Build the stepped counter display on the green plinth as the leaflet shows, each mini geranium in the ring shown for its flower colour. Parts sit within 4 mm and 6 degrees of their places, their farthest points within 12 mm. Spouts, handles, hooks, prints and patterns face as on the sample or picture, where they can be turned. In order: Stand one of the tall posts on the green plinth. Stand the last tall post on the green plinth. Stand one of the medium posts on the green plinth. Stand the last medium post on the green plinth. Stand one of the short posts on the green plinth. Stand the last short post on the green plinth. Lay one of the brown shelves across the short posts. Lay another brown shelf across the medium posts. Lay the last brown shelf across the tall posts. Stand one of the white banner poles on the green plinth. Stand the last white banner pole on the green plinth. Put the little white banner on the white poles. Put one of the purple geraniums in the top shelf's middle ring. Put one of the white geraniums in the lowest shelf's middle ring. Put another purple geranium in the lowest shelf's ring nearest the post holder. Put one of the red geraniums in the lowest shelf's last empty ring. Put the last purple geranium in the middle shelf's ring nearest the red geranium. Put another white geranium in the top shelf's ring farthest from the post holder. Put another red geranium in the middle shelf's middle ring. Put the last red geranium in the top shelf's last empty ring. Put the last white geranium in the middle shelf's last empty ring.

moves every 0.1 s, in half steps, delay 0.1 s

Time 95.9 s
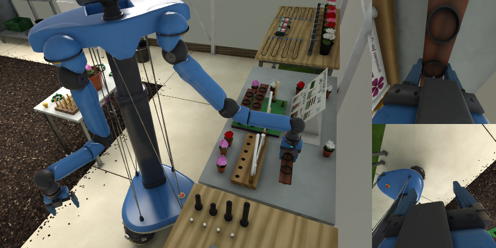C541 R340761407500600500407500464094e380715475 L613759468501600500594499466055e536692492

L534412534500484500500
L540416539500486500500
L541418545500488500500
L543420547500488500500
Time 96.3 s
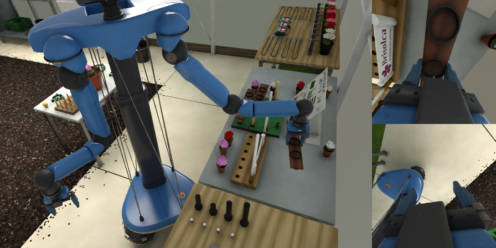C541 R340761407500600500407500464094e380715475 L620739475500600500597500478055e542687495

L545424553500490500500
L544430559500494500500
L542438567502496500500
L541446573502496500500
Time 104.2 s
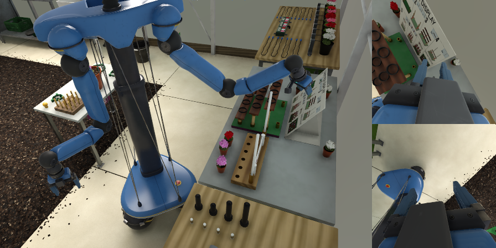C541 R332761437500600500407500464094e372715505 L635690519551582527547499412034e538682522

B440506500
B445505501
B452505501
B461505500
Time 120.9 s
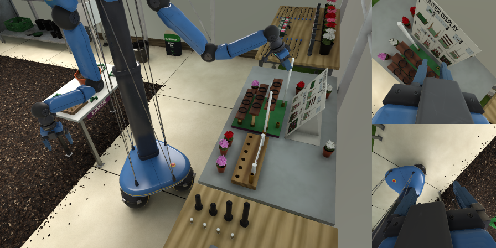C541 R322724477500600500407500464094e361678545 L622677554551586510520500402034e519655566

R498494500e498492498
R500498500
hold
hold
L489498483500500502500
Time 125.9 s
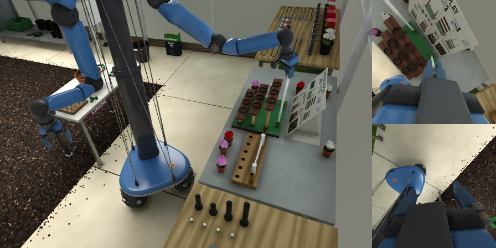C541 R322722477500600500407500464094e361676545 L621681537530595512536500407011e529639556

hold
L498502500
L498504500
L500512502
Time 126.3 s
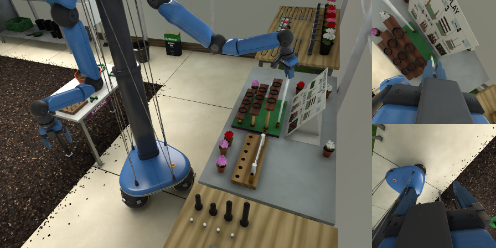C541 R322722477500600500407500464094e361676545 L621681537530595512536500407011e529640556

L502524504
L502530504
L500532500
L498536500
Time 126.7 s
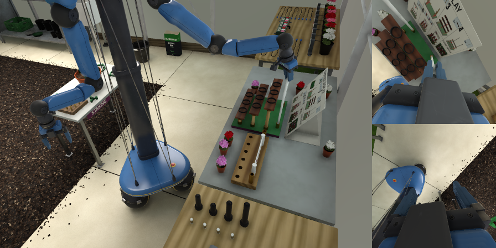C541 R322722477500600500407500464094e361676545 L621686538530595512536500407011e528640557

L498542500
L500542500
L500540500
L500530500
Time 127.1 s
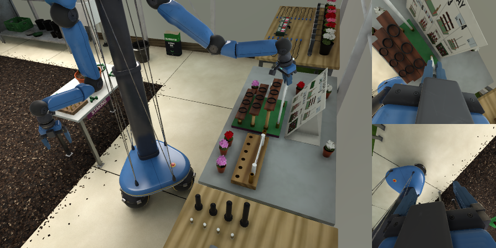C541 R321722477500600500407500464094e361676545 L621692538531594512536500407011e528641557

hold
hold
L500510500
L500506500500500502519
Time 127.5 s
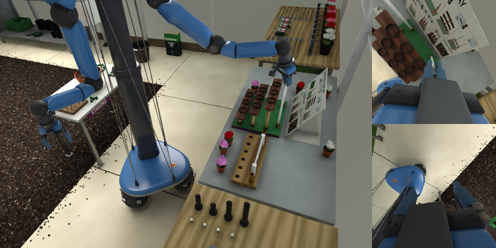C541 R321722477500600500407500464094e361676545 L621693538531594512536500407011e528641557

L500504500
L500504500
hold
hold
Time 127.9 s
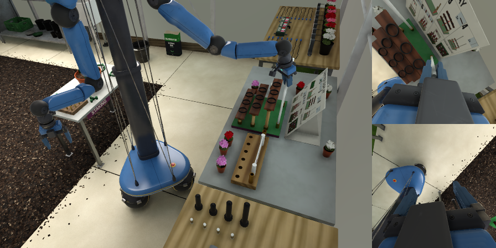C541 R322722477500600500407500464094e362676545 L621693538530595512536500407023e528641557

hold
L500498500
L500480500
L500460500
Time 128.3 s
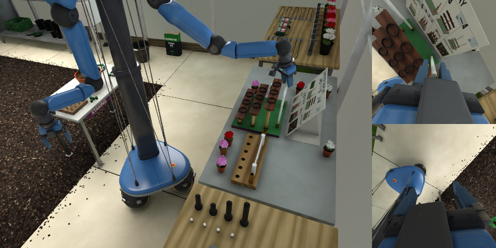C541 R322722477500600500407500464094e361676545 L621692538530595512536500407030e528641557

L500442500500498500500
L494434500500496500500
L472440502498488504500
L449456507498478506500
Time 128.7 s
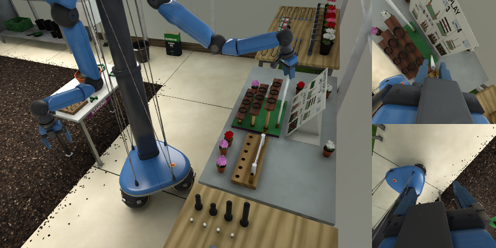C541 R322722477500600500407500464094e361676545 L620678538530595512539500408030e528640556

L437486518498478506500
L432514528498480506500
L444530528498486504500
R500502500 L462530522500492504500
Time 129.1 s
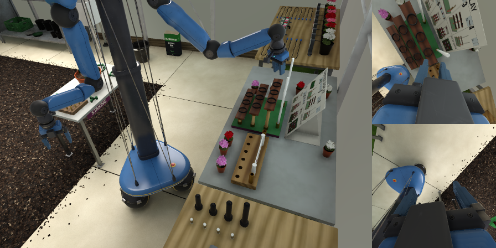C541 R321722477500600500407500464094e361676545 L606676542524596514552499415030e522647558

L483520513
L496510504
hold
hold
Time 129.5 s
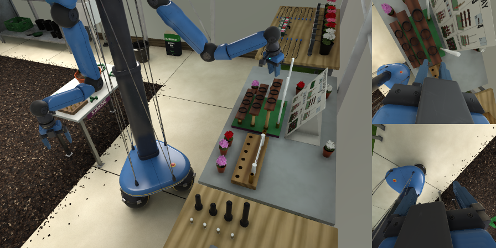C541 R322722477500600500407500464094e361676545 L603679544523596515554500416030e519652560

hold
B503500498
B508500494
B514499490
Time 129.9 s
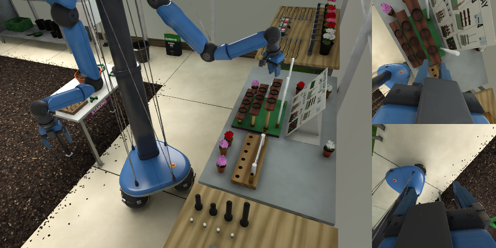C541 R321722476500600500407500464094e362676544 L603679543523596515554500416030e519652559

B519499486
B524499483
B528498480
B531498477
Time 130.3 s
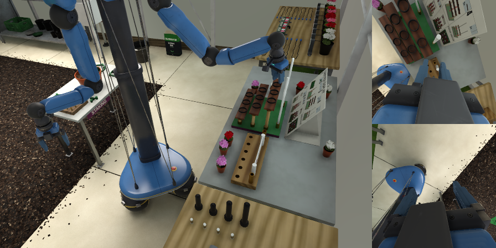C541 R319722471500600500405500468094e363676539 L604679524523596514550500413030e520652547

B534498475
B535498474
B536497474
B536497474
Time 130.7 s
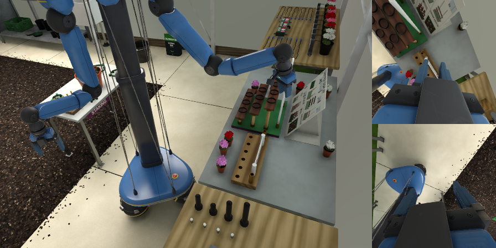C541 R316722464500600500403500476094e364676527 L603680494524596512543500410030e522652524

B535497474
B533498475
B530498477
L500500504 B526498480
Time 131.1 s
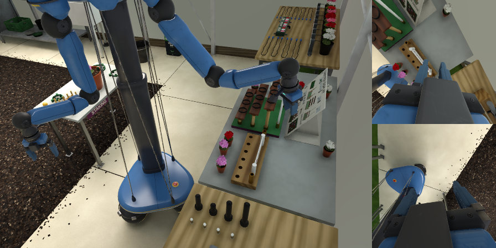C541 R311722455500600500401500484094e364676516 L600680463525596510536500407030e521652499

B522499484
B518499487
B513499491
B507500495
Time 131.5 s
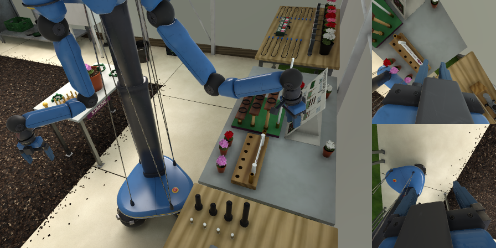C541 R308722451500600500401500489094e364676508 L597680445525596509531500405030e520652483

hold
hold
hold
hold
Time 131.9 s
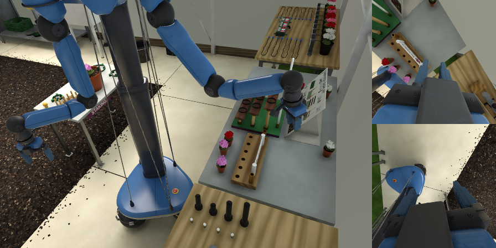C541 R308722451500600500401500489094e364676506 L597679443525596509531500405030e520652480

hold
hold
L494520506500494500500
L489538517500486502500
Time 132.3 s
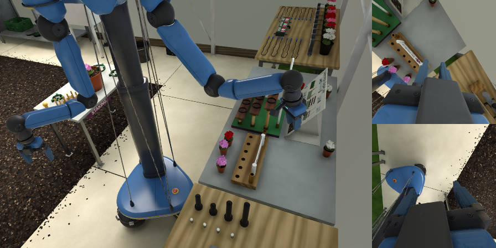C541 R308722451500600500401500489094e364676507 L597680443526596509531500405030e520652481

L482558527500478502500
L476572534498472502500
L471582538498470502500
L469586538498468502500
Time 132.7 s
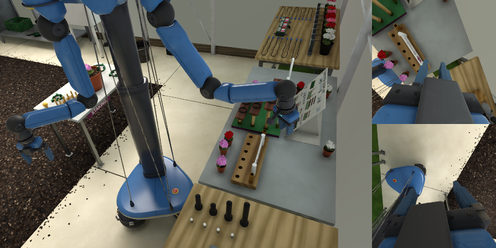C541 R308722451500600500401500489094e364676506 L592693450522597512548500412030e515657484

L468588536500466502500
L468588536500466502500
L468588536498468502500
L468588536498468502500
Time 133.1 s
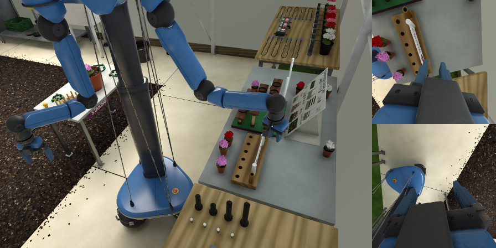C541 R308722451500600500401500489094e364676506 L585713458517597517569501428030e509663490

L466586534498466502500
L466586534498466502500
L468584530498470500500
L472578524498472500500
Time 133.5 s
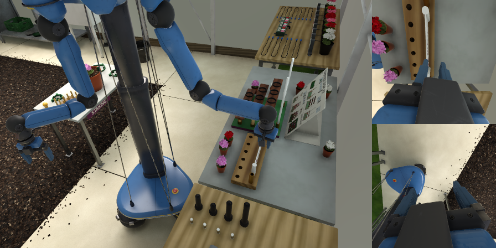C541 R308722451500600500401500489094e364676506 L578732466511598519585501448030e503667495

L483562515498478500500
L491544507498486500500
L498524504498492500500
hold
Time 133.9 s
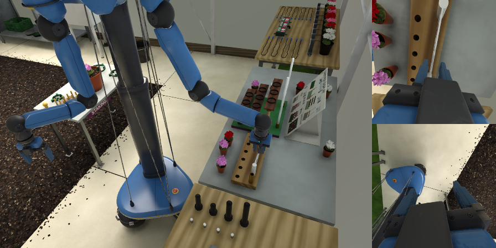C541 R308722451500600500401500489094e364676506 L574744469508598519592500461030e502668496

hold
hold
L498514500
L500528502
L500538502500502500500
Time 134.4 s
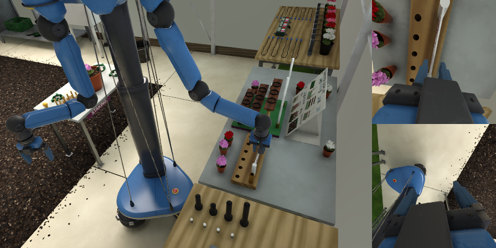C541 R308722451500600500401500489094e364676506 L574745469508598519592500461030e502667496

L500542502500502500470
L500538502
L500528502
L500516500
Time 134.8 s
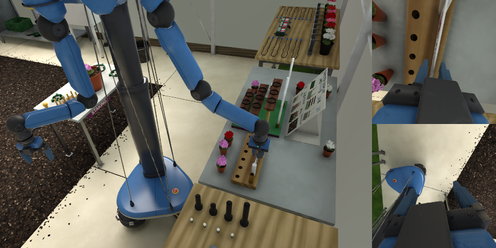C541 R308722451500600500401500489094e364676506 L574753469508598519592500461030e505666495

L500506500
hold
hold
hold
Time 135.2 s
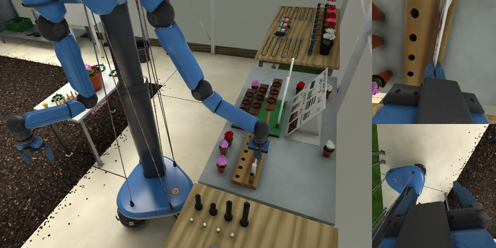C541 R308722451500600500401500489094e364676506 L574755469508598519592500460007e506666494

hold
L500482500
L502462500
L506448504500502500500
L513438511500504500500
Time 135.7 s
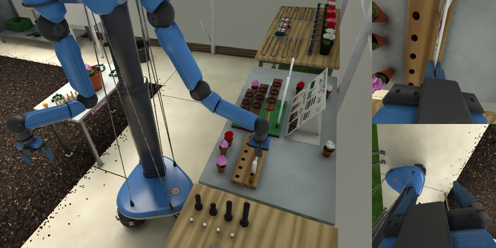C541 R308722451500600500401500489094e364676506 L574749470508598518592500460007e504667496

L529430522500508502500
L544426531502510500500
L554426538502510500500
L555428542500510500500
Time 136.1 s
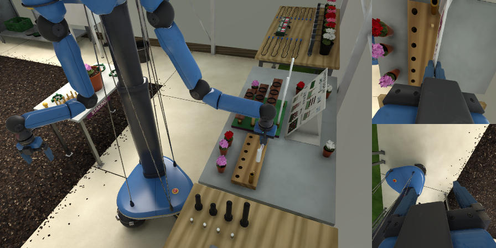C541 R308722451500600500401500489094e364676506 L581733475509598518589500454007e504667498

L555428544500508500500
L555428546502506500500
L553428548502506500500
L551428549500506500500
